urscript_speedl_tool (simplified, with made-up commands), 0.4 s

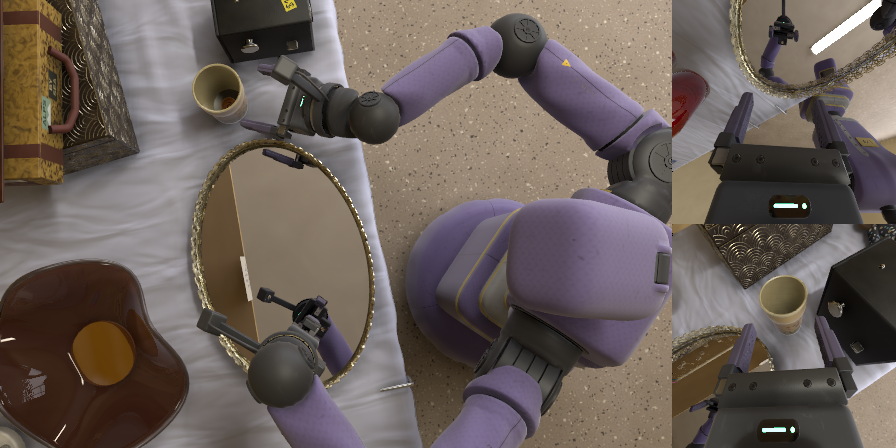R -110 844 219, -86 44 26, 29 0 96, 68. L -58 802 -115, 0 100 0, 56 0 83, 68. Camera 968, -1 100 5, 100 1 0

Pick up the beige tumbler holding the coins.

right: speedl(in_tool([-0.086, -0.001, 0.102, 0.00, 0.00, 0.00]), a=5)
right: rq_move(0)
left: speedl(in_tool([0.000, 0.000, 0.000, 0.00, 0.00, 0.00]), a=5)
left: rq_move(0)
